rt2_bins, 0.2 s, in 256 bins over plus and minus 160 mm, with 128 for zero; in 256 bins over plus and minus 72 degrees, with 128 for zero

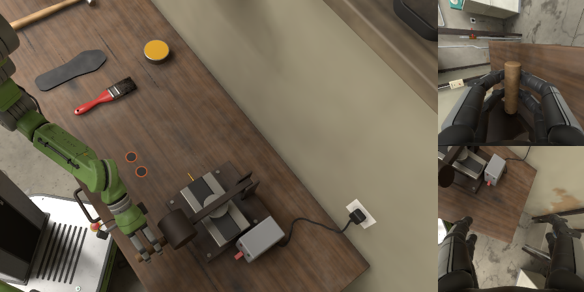R 625 -241 303, 46 33 -82, 87 -34 35, 126, tips 18 -74 147, 18 74 147, -18 74 147, -18 -74 147. L 453 -54 99, 60 -56 -57, -40 41 -82, 5, tips 18 13 149, 18 -8 147, -18 -8 148, -18 11 148. Camera 548 -252 1248, 3 43 -90, 98 15 10

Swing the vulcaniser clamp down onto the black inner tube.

0 129 128 128 128 128 128 0 128 128 128 128 128 128 128 128 128 128 128 128 120 136 139 128 128 128 241 128 132 127 128 123 128 128 122 128 128 133 128
